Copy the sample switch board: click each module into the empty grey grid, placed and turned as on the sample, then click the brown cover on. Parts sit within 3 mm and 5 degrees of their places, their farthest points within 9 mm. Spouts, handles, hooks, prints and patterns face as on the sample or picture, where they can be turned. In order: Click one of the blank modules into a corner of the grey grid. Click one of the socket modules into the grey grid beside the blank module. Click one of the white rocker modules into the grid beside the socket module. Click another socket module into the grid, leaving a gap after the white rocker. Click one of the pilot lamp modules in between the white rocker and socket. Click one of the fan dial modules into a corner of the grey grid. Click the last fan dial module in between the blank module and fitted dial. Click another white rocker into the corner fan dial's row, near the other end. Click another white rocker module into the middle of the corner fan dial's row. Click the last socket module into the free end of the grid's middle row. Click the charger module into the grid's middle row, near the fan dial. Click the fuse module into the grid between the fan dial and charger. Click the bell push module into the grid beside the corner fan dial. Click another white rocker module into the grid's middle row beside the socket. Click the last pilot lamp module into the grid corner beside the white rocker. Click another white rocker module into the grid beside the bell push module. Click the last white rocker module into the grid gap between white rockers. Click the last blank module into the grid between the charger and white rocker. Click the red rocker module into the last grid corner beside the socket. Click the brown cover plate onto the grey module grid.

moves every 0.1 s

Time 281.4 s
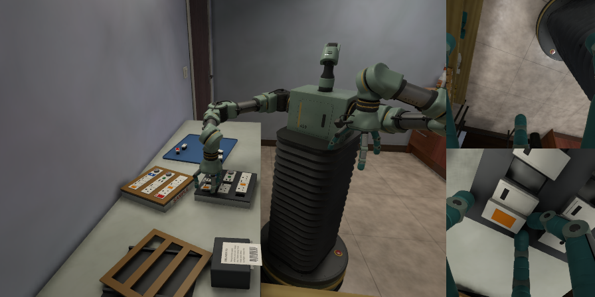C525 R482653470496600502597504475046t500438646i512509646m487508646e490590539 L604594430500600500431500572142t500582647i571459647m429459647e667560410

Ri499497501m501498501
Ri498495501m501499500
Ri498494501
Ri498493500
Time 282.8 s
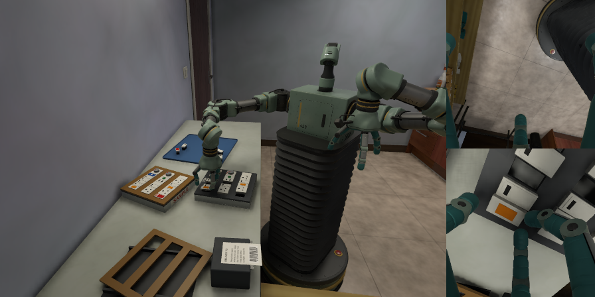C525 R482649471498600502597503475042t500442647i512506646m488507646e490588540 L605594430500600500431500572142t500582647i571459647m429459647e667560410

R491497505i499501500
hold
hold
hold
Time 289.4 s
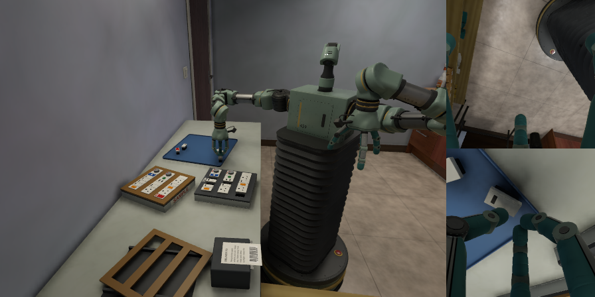C525 R492651549500600500502500400012t500476646i507504647m493504647e496591620 L604594430500600500431500572142t500582647i571459647m429459647e667560410

Rt500480502
Rt500480502
Rt500481500
Rt500483498
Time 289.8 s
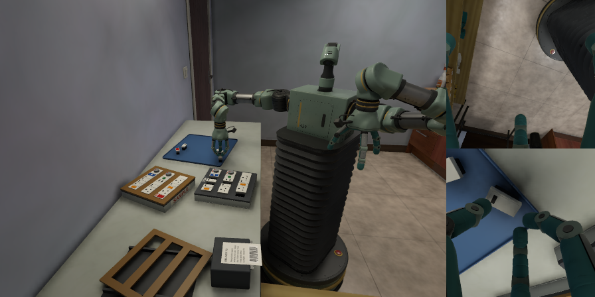C525 R492651549500600500502500400031t500453649i510506647m490506647e496591620 L604594430500600500431500572142t500582647i571459647m429459647e667560410

hold
hold
hold
hold
R501508501500501500500
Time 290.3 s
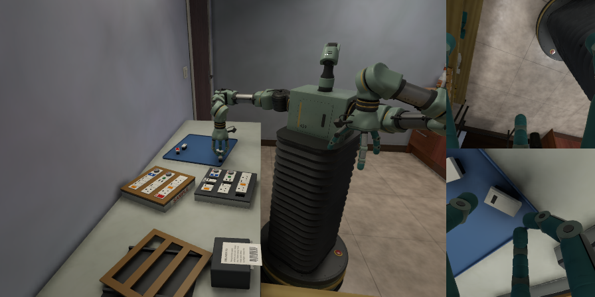C525 R492651549500600500502500400040t500441646i510506647m490506647e496591620 L604594430500600500431500572142t500582647i571459647m429459647e667560410

R501517501500502500500
R501523501
R501522501
R501515500
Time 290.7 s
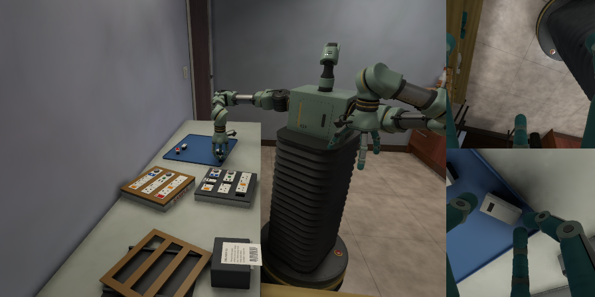C525 R492657550500600500501500400040t500441646i510506647m490506647e496593619 L604594430500600500431500572142t500582647i571459647m429459647e667560410

R501507500
hold
hold
hold
Rt500521500i488494493m512494493
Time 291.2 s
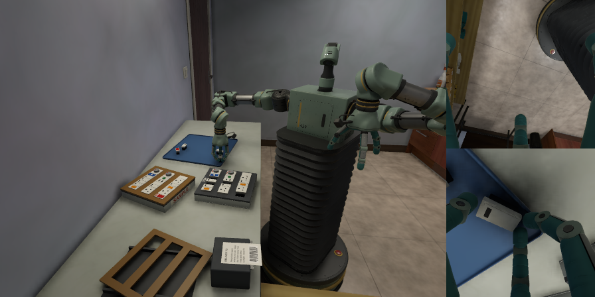C525 R492659549500600500501500400040t500441646i510506647m490506647e496594619 L604594430500600500431500572142t500582647i571459647m429459647e667560410

hold
Rt500519500i489494493m511494493
Rt500522497i488491491m512491491
Rt500524495i489490491
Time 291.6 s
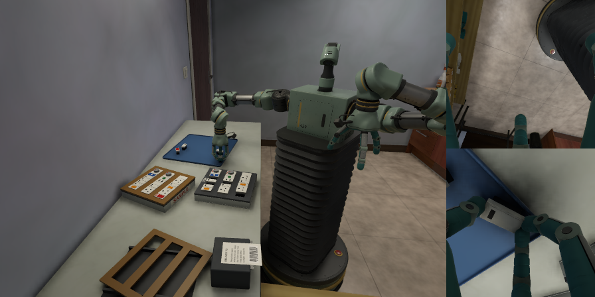C525 R492659550500600500501500400029t500450648i506506645m494506645e496594619 L604594430500600500431500572142t500582647i571459647m429459647e667560410

hold
Rt500523496m511490492
Rt500521496i490490492m510488491
hold
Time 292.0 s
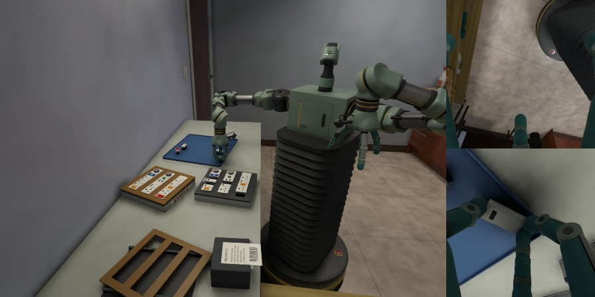C525 R492659549500600500501500400029t500452647i506507645m494507645e496594619 L604594430500600500431500572142t500582647i571459647m429459647e667560410

hold
R501486501
R501472500
R500458496499497500500
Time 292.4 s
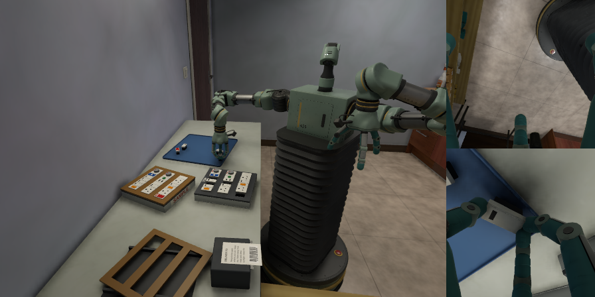C525 R492655549500600500501500400029t500452647i506507645m494507644e496593619 L604594430500600500431500572142t500582647i571459647m429459647e667560410

R501453491500494500500
R500461482500488500500
R499475474501482500500
R498488467500478500500
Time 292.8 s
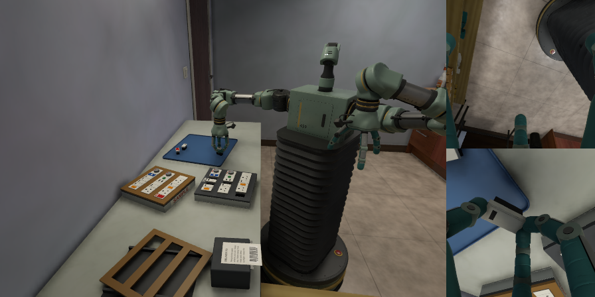C525 R491643544500600500514500401029t500452647i506507645m494507644e493591615 L604594430500600500431500572142t500582647i571459647m429459647e667560410

R498496465500476500500
R498499464500476500500
R498500464500476501500
R499499464500476501500
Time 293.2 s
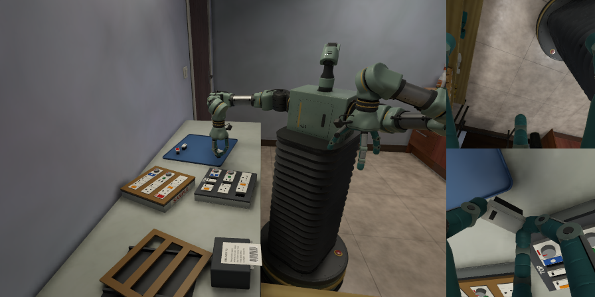C525 R491643532500600500540500408029t500452647i506507645m494507644e488591603 L604594430500600500431500572142t500582647i571459647m429459647e667560410

R499500464500476501500
R499500464501476501500
R498500464501476501500e491496460
R498500465500476500500e492494462
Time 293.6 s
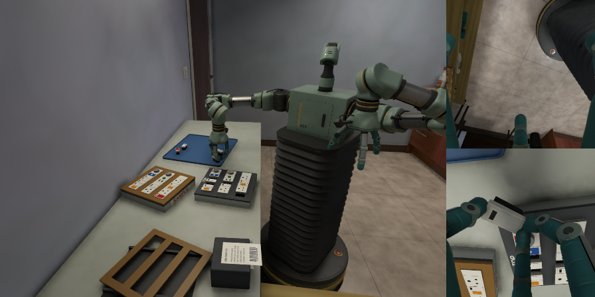C525 R490644520499600501563502422029t500452647i506507645m494507644e485591591 L604594430500600500431500572142t500582647i571459647m429459647e667560410

R498499465500476500500
R498501465500476500500
R498499464500476501500
R498499464500476501500
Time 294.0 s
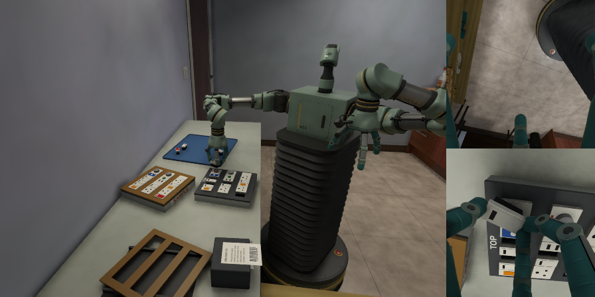C525 R489644509499600501581502441029t500452647i506507645m494507644e484589580 L604594430500600500430500572142t500582647i571459647m429459647e667560410

R498500464500476501500
R498500465500476500500
R498500466500477500500
R498500472500481500500
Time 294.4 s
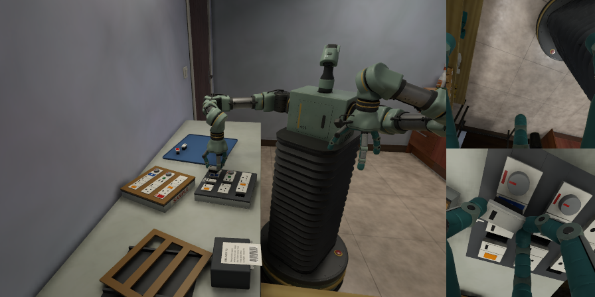C525 R489645497498600501593502465029t500452647i506507645m494507644e484588568 L604594430500600500431500572142t500582647i571459647m429459647e667560410

R499499478500485501500
R500499488500491501500
hold
R500499499
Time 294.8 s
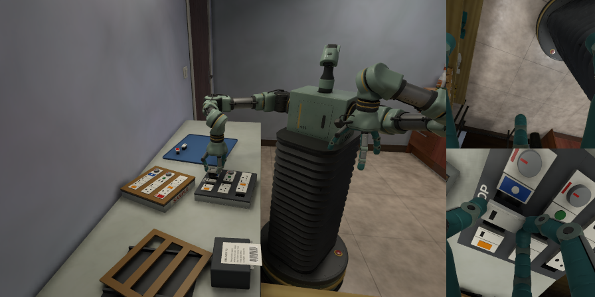C525 R489645493498600501597503474029t500452647i506507645m494507644e484587563 L604594430500600500431500572142t500582647i571459647m429459647e667560410

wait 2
R501499501
hold
R501500501
R501505501501500499500
R501511502502499499500
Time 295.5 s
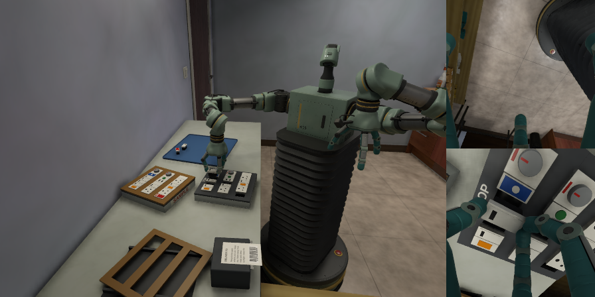C525 R489645493498600501597503475029t500452647i506507645m494507644e484587562 L604594430500600500431500572142t500582647i571459647m429459647e667560410

R501515502
R500515501
R500514501
R501513501
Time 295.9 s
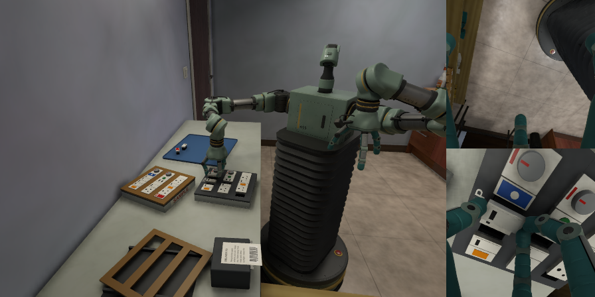C525 R489650493498600503597502475029t500452647i506507645m494507644e484589562 L604594430500600500431500572142t500582647i571459647m429459647e667560410

R501513502
R501512501
R501510501
R501508501
